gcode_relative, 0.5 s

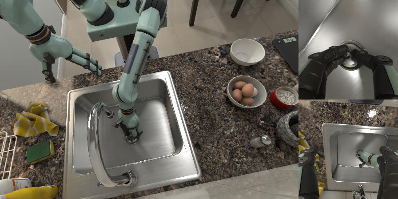R 642 -221 1111, 0 0 -100, 0 100 0, 152, tips 0 -92 177, 15 90 178, -15 90 178. L 825 -99 773, 39 -16 -91, -70 -69 -18, 10, tips 0 19 176, 15 -9 175, -15 -20 179. Camera 1033 31 1569, -44 1 -90, 19 98 -8

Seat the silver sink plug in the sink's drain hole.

T1 G91 G1 X0.0 Y0.1 Z0.0
T2 G91 G1 X-9.9 Y4.3 Z48.2 A0.0 B0.0 C0.0 S49.2
T2 M100 (thumb) 0.0 18.3 0.0
T2 M100 (index) 0.0 -25.9 2.5
T2 M100 (middle) 0.0 -16.5 0.0
